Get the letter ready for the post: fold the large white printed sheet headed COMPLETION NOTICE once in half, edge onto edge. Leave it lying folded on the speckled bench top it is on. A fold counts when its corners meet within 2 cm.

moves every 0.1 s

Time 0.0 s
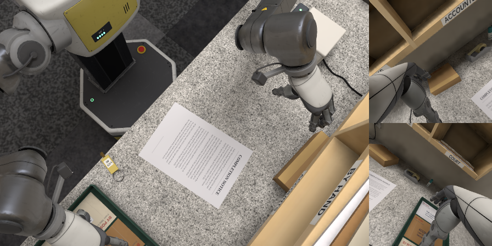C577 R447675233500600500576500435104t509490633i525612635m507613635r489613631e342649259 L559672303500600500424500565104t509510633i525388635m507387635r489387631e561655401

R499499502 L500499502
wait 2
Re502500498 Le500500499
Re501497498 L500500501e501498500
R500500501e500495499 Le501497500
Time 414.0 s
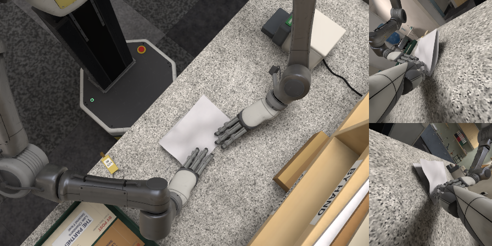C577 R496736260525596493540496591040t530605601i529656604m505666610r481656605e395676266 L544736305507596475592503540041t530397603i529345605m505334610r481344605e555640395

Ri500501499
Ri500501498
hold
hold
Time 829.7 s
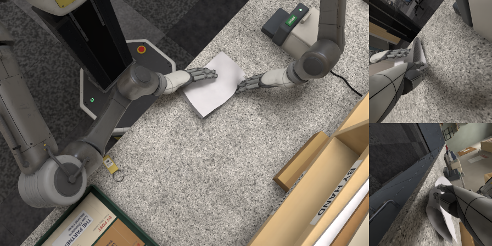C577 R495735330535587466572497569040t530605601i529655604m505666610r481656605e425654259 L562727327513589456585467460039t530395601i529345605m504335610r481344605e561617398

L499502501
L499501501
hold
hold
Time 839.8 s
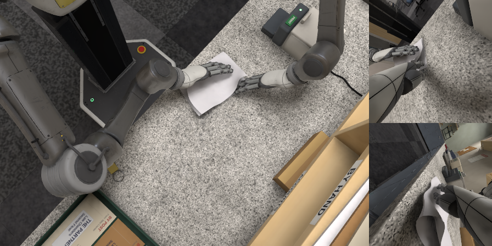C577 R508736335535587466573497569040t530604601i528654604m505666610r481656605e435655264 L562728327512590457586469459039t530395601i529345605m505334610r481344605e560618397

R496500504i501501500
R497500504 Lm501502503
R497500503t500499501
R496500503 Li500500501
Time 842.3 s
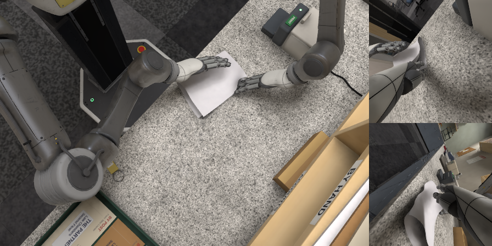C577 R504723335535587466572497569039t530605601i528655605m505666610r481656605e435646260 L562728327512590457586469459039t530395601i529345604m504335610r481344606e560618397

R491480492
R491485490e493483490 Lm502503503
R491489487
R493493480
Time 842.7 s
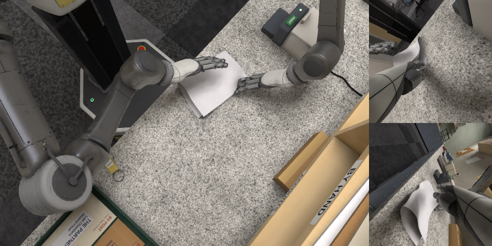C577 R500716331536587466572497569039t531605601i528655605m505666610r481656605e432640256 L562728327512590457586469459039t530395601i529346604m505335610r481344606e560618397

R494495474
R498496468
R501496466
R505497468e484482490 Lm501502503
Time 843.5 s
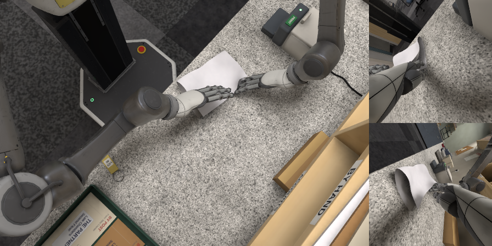C577 R505715306535587466572497569039t531605601i528655605m505666610r481656605e419628248 L562728327512590457586469459039t530395601i529346604m505334610r481344606e560618397

R519506475
R515507482
R510508489
R505510495
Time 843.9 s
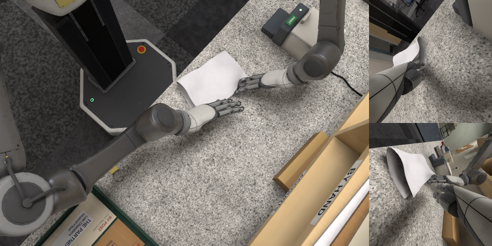C577 R512718298535587466572497569039t531605601i528655605m505666610r481656605e420629248 L562728327512590457586469459039t530395601i529346604m505334610r481344606e560618397

R502512498
R501515500
R501516501
R501510501
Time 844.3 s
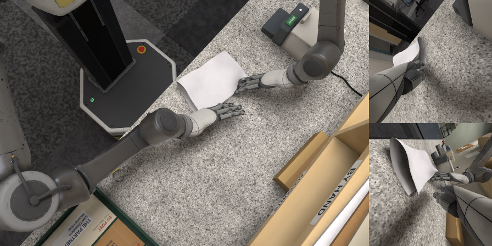C577 R513725297535587466572497569039t531605601i528655605m505666610r481656605e420635250 L562728327512590457586469459039t530395601i529346604m505334610r481344606e560618397

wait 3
Lm501502502
hold
hold
R496503503499502500500
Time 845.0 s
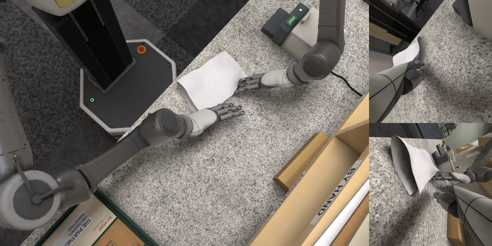C577 R514726297535587466572497569039t531605601i528655605m505666610r481656605e420636250 L562728327512590457586469459039t530395601i529346604m505334610r481344606e560618397

R494507505498504501500
R493509506498504501500
R494508506498504501500 Lm500502502
R495508505498503501500
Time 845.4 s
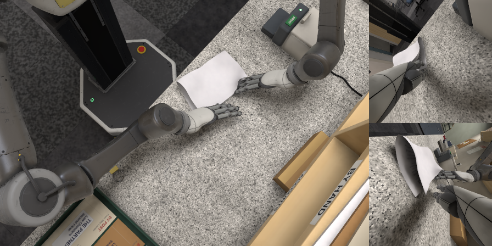C577 R511729299532587462576500565039t531605601i528655605m505666610r481656605e421639251 L562728327512590457586469459039t531395601i529346604m505334610r481344606e560618397

R496507505498503501500
R497506504
R497506504
R497505503
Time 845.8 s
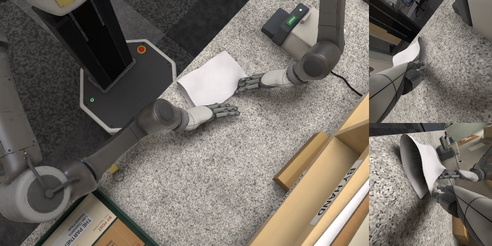C577 R510732300530586460578502563039t531605601i528655605m505666610r481656605e422642252 L562728327512590457586469459039t530395601i529346604m504334610r481344606e560618397

R497504504
R497502504
R497500504e503500501 Lm501502502
R497499504e503498500
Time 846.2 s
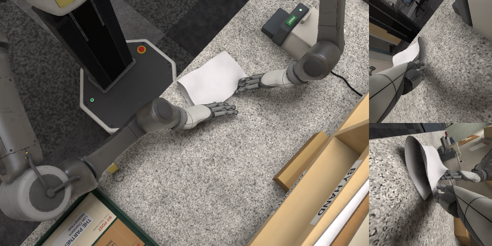C577 R509734301530586460578502563039t531605601i528655605m505666610r481656605e422643253 L562728327512590457586469459039t530395601i529346604m504334610r481344606e560618397

R498499504 Lm501502503
R497499504
R497499504
R496500504
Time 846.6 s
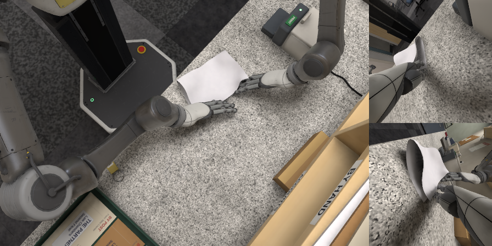C577 R508733303530586460578502563039t531605601i528655605m505666610r481656605e422643253 L562728327512590457586469459039t530395601i529346604m504334610r481344606e560618397

R496500504
R497499504
R497499504i501500500 Lm502503502
R497499504
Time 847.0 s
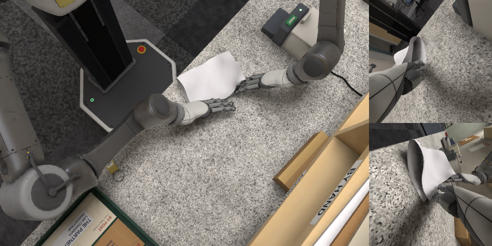C577 R507733305530586460578502563039t531605601i528655605m505666610r481656605e422644253 L562728327512590457586469459039t530395601i529346604m504334610r481344605e560618397

R496500504
R496500505
R496499505
R497499505
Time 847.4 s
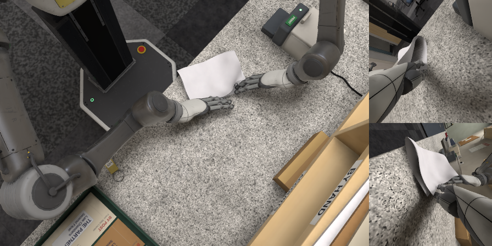C577 R506733306530586460578502563039t531605601i529655605m505666610r481656605e422645253 L562728327512590457586469459039t530395601i529346604m505335610r481344605e560618397

R497499504 Lm501502503
hold
R498499501i500500499 Lm501502503
hold
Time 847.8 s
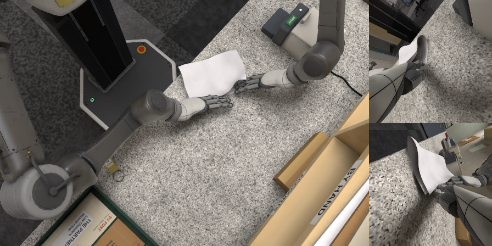C577 R505733307530586460578502563039t531605601i529654605m505666610r481656605e421645253 L562728327512590457586469459039t530395601i529346604m505334610r481344605e560618397

hold
Ri500501500
hold
hold
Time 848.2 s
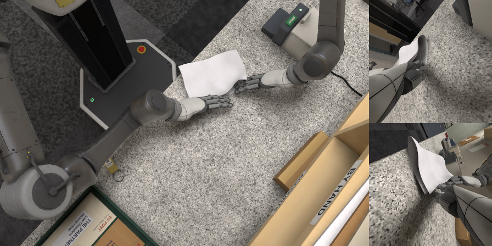C577 R505733307530586460578502563039t531605601i528656604m505666610r481656605e421645253 L562728327512590457586469459039t530395601i529346604m505334610r481344605e560618397

hold
hold
R503499497
R507499493
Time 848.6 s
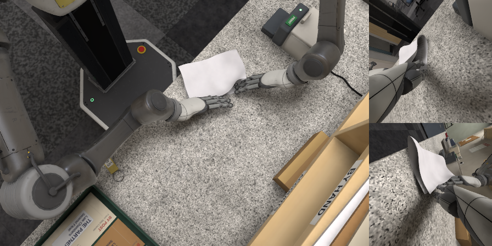C577 R505733307530586460578502563039t531605601i528655605m505666610r481656605e422645253 L562728327512590457586469459039t530395601i529346604m505334610r481344605e560618397

R508498490
R506498489
R504497490
R503496491
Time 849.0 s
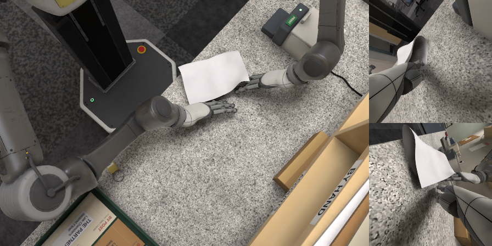C577 R508733302530586460578502563039t531605601i529655605m505666610r481656605e421643253 L562728327512590457586469459039t530395601i529346604m505334610r481344605e560618397

R502495491e501493498 L500498500
R501494491e500491497 L500496500
R499488491e498487495 L500495500
R496481490e495483493 L500495500m501500501
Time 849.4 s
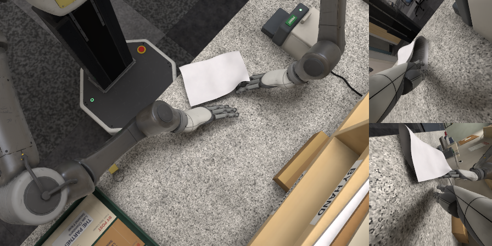C577 R509730298530586460578502563039t531605601i529655605m505666610r481656605e421639251 L562727327513589457586468459038t530395601i529346604m506336612r481344605e560617397

R494476489e493478492 L500495500m499498498
R492475489e493475492 L500495499
R491477488500500501500 L500495498m499498497
R488481487501500503500 L500497499m500497496
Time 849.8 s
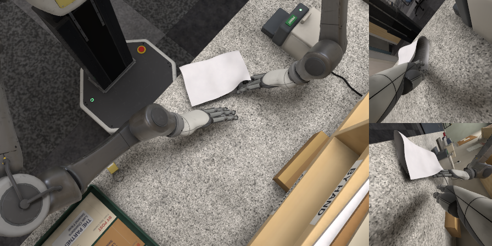C577 R506720293530587460578502563039t531605601i529655605m505666610r481656605e417629248 L563726326513589457585468459038t530395601i529346604m505337614r481344605e560616397

R485484486501500506500 L501497498m500497496
R482485486501500507500 L502497497
R479486485502500507500 L504497496
R476487484502500508500 L504497496
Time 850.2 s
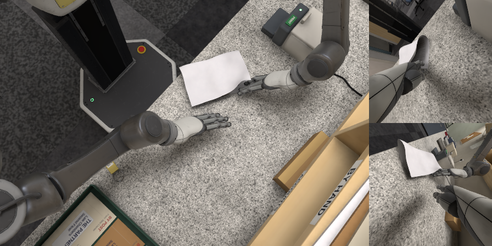C577 R499714287523590462577507563039t531605601i529655605m505666610r481656605e412617245 L564725324513589457585468459038t530395601i529346604m505337614r481344605e560616396

R472488483502500508500 L504498496m500497496
R469489482501501508500 L505498496
R465490481501501508500 L505498496
R462491480501500508500 L505497495m500497496
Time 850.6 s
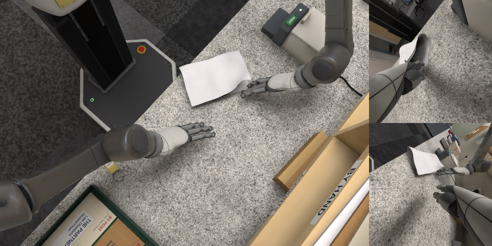C577 R486710279513592464576514563039t531605601i529655605m505666610r481656605e405604244 L566724322513589457585468459037t530395601i529346604m505337614r481344605e559618395

R459494480502500507500e481471502 L506497495
R460496481502500507500e484472503 L507497494
R474497488e493482503 L507497494
Re500493501 L507497494
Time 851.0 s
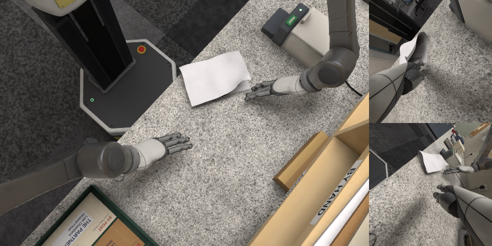C577 R471708272506594466574519564039t531605601i529655605m505666610r481656605e396593244 L569723319513589457585468459037t530395601i529346604m505338614r481344605e558619392

R499500500 L507496495
L507494495
L505488496
L505480496
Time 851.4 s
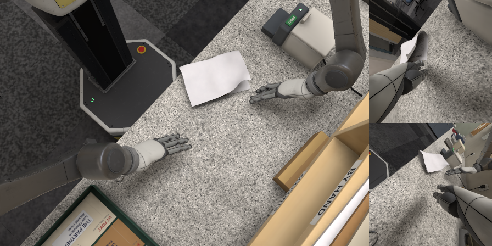C577 R471708271505594466574520564039t531605601i529655605m505666610r481656605e396593244 L573721317513589457585468459037t530395601i529346604m505338614r481344605e557619390

L504474498
L504473499
R499499501500500501500 L503478501500498500500
L502484503499496501500
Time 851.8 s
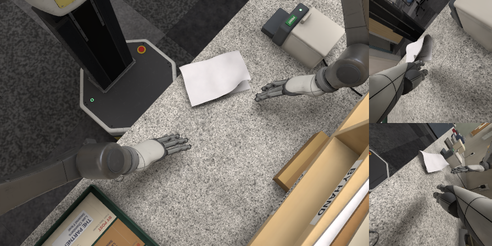C577 R471708271504594466574520564039t531605601i529655605m505666610r481656605e397593244 L574711316514589457586468460037t530395601i529346604m505338614r481344605e558613391

L502489509498493501500
L503492516498490501500
Re503499500 L503493523498489502500e508490523
L504493528498489502500
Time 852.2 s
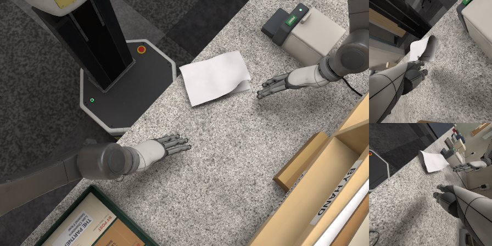C577 R471708271504594466574520564039t531605601i529655605m505666610r481656605e397592244 L576707321518588457591468473037t530395601i529346604m505338614r481344606e561608400

L505494533498490502500
R500499501 L505496539498490502500
L505498544498490502500
L504498543498490502500
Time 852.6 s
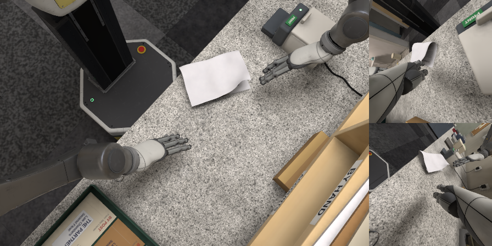C577 R471708271504594466574520564039t531605601i529655605m505666610r481656605e397592244 L578706337523588457595470488037t530395601i529346604m505338614r481344605e565603417

L502498528498494502500
L500498510499498501500
hold
L499500499501500500500
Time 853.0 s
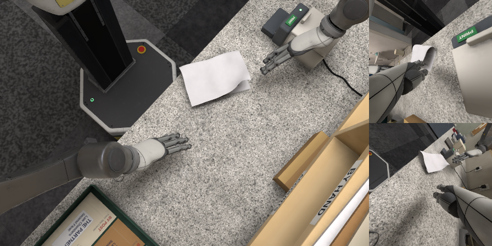C577 R471708272504594466574520564039t531605601i529655605m505666610r481656605e397592244 L579705344524587457595471494037t530395601i529346604m505338614r481344605e565602424

hold
hold
hold
hold
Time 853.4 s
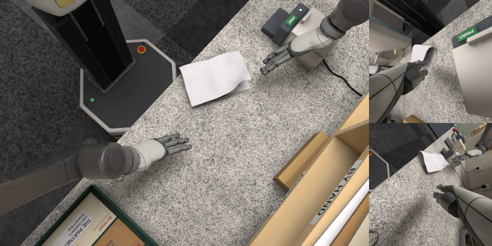C577 R471708272504594466574520564039t531605601i529655605m505666610r481656605e397592244 L579705344524587458596471494037t530395601i529346604m505338614r481344605e565602424

R502499520500501497500
R505499539500502495500
R506499548500502494500
R507498547500502494500
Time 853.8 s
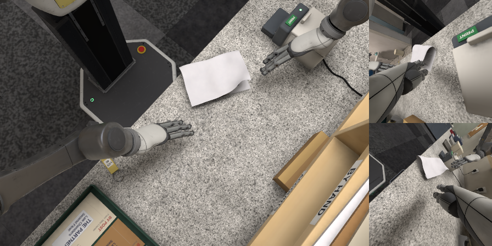C577 R473708282507594466576517562039t531605601i529655605m505666610r481656605e398600243 L579705343524587458596471494037t530395601i529346604m505338614r481344605e565602424

R509498544500502494500
R510499543500502494500
R510500541500502494500
R511499539500502494500
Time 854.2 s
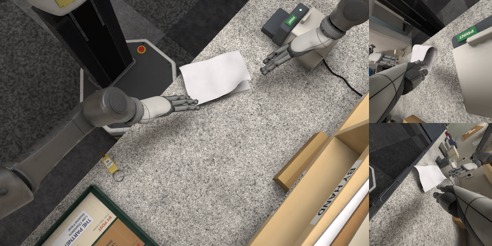C577 R477708302514593465580510559039t531605601i529655605m505666610r481656605e406613244 L579705343524587458596471494037t530395601i529346604m505338614r481344605e565602424

R512499538501502494500e530527507
R513499536501502494500
R514499535500502494500
R515500533500502494500
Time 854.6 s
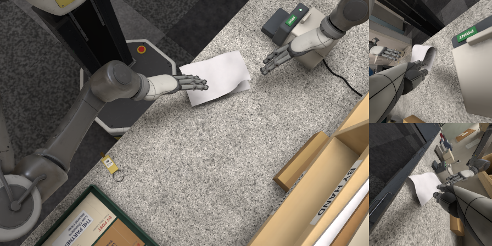C577 R483707317520592465583503556039t531605601i529655605m505666610r481656605e419625247 L579705344524587458596471494037t530395601i529346604m505338614r481344605e565602424

R516500531500501494500e531525515
R517500529500501495500e531521516
R520500528500503496500e533520519
R523501528500504497500e534519521
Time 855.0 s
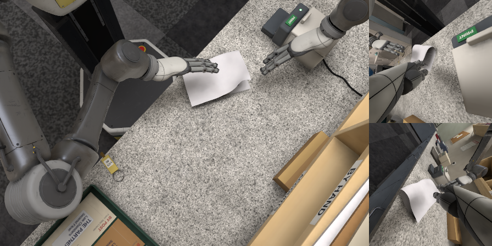C577 R492708330525590465584497554039t531605601i529655605m505666610r481656605e432635254 L579705344524587458596471494037t530395601i529346604m505338614r481344605e565602424

R526503528500505498500e536517524
R528506527500505499500e535516527
R527508525500505499500e531515527
R523510521500505499500e525515525
